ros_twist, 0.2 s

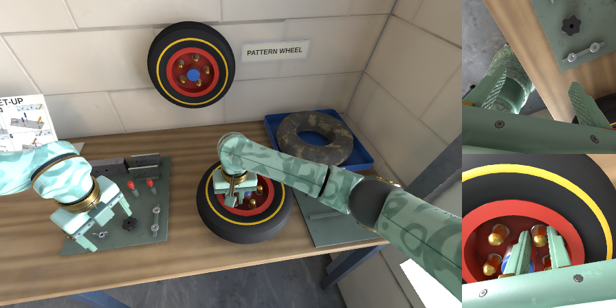R 456 -74 98, 0 0 -100, 6 100 0, 23. L 374 227 187, -1 0 -100, 77 -64 0, 87. Base. Head -9 47. Camera 111 -12 673, 67 -10 -73, -15 -99 0

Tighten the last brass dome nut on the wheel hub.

right_twist: {linear: {x: 0.003, y: 0.002, z: 0.000}, angular: {x: 0.00, y: 0.00, z: 0.02}}
right_gripper: {position: 0.012}
left_twist: {linear: {x: 0.000, y: 0.000, z: 0.000}, angular: {x: 0.00, y: 0.00, z: 0.00}}
left_gripper: {position: 0.087}
cmd_vel: {linear: {x: 0.000, y: 0.000}, angular: {z: 0.00}}
head: {pan: 0.00, tilt: 0.00}
